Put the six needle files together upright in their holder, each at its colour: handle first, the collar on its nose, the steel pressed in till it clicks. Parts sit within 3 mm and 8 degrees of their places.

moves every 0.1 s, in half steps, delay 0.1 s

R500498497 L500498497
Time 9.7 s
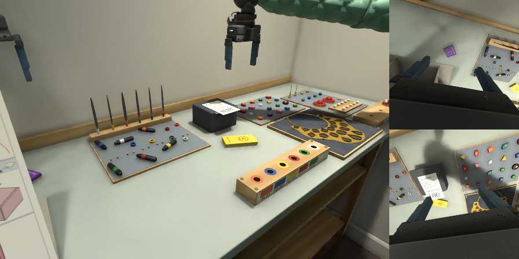C527 R542541445500600500581500559110e666502424 L397534363500600500581500559110e390495237

B496503500
R502496499 L502496499 B486511500
B474521500
B465528500
B460531500
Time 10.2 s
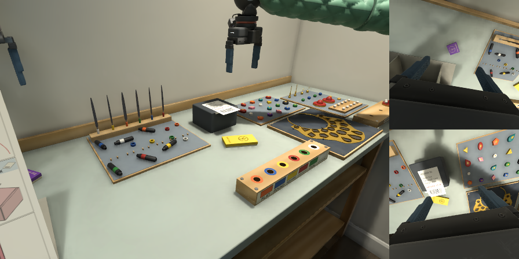C527 R542542437500600499581500558110e666502417 L397534355500600499581501558110e390495230

B459532501
B466527500
B475520500
B489509500
hold
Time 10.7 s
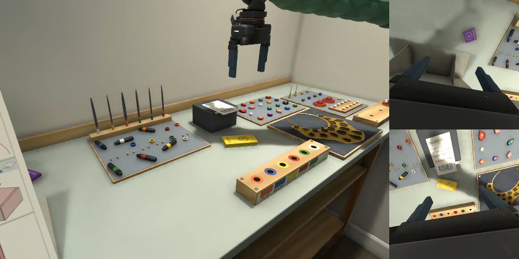C527 R540540413500600500581500559110e664503393 L395533330500600500581500559110e389495207

hold
hold
hold
hold
hold
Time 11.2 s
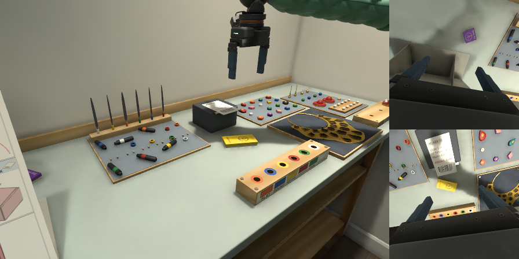C527 R541541414500600500581500559110e664502392 L396534331500600500581500559110e389495206

hold
hold
hold
R487494495503514498460
R469494490507530493460
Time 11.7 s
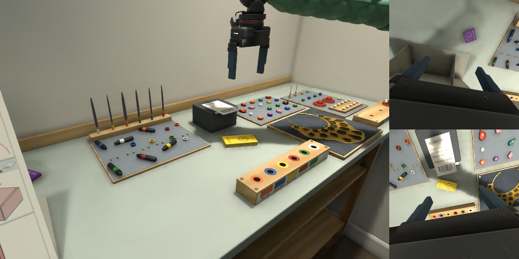C527 R540541414500600500582500557110e664503392 L396534332500600500581500559110e389495206

R449502487509534491460
R435512485509534491460
R427518483510534493460
R421522483511536495477e400508518
R418524482511536495500e397508514
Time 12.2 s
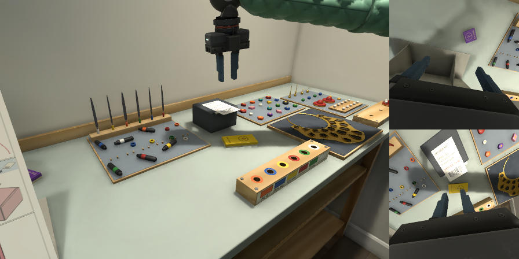C527 R524544411509599506595490528026e647503397 L396534332500600500581500559110e389495206

R417526480511534495500e392512511
R417530480511534495500e391514506
R413528481512534496500
R413530481512532496500e386496498
R414532480512532496500e385484494
